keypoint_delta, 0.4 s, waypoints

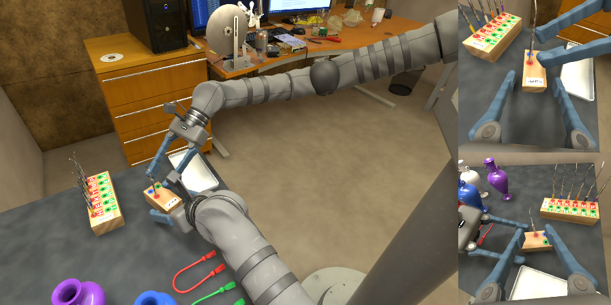R -182 495 475, -51 56 -66, -79 0 62, 46. L -155 556 435, -55 60 58, 73 0 69, 84. Camera 586, -1 66 76, 100 1 0

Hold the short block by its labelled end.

R498502495499501501499501501 L497503502501499501501499501
